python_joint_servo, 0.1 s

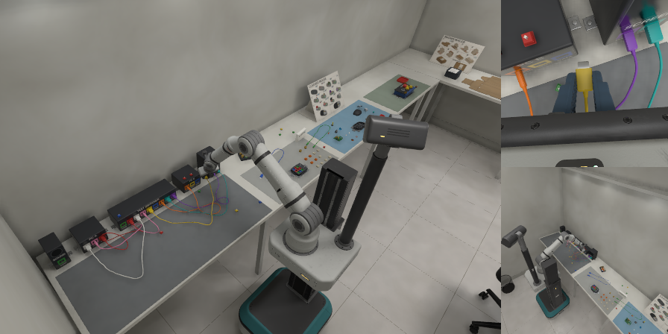R joints 90 53 88 -29 15 42, 27 -703 99, -13 -44 -89, -96 27 1, 19. Torso joints 584. Base. Camera 916 386 1419, -57 -48 -66, -68 73 6
arm.servo_j([1.578, 0.930, 1.528, -0.510, 0.260, 0.733])
arm.gripper.move(0.019)
torso.move(0.584)
base.move(0.000, 0.000, 0.000)

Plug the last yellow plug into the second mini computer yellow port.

arm.servo_j([1.533, 0.954, 1.507, -0.310, 0.224, 0.424])
arm.gripper.move(0.000)
